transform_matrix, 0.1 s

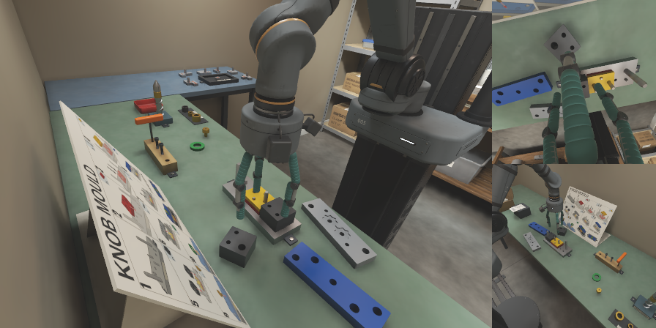R 564 36 920, -1 0 -100, 53 -85 -1, 86. Base. Camera 833 315 1266, -52 -66 -55, -81 58 7
matrix: 0.850 0.526 -0.009 0.564 0.526 -0.850 0.003 0.036 -0.006 -0.008 -1.000 0.920; gripper: 0.086
base: 0.000 0.000 0.000

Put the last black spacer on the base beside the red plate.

matrix: 0.748 0.664 -0.009 0.585 0.664 -0.748 0.001 0.039 -0.006 -0.007 -1.000 0.920
